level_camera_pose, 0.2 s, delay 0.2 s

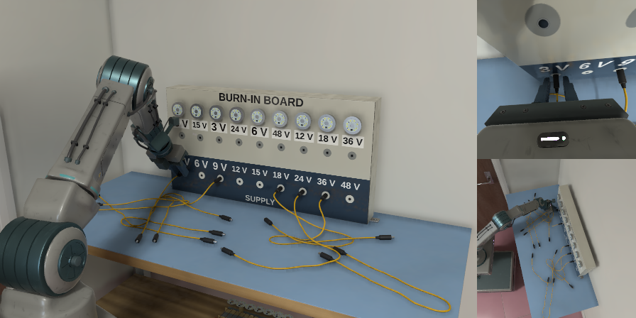R -189 469 1424, 30 76 57, 88 0 -47, 26. Base. Camera 545, -1 29 96, 100 2 0
R453617606530576557588500453026 B500500500

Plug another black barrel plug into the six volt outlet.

R446611598527574561592500460026
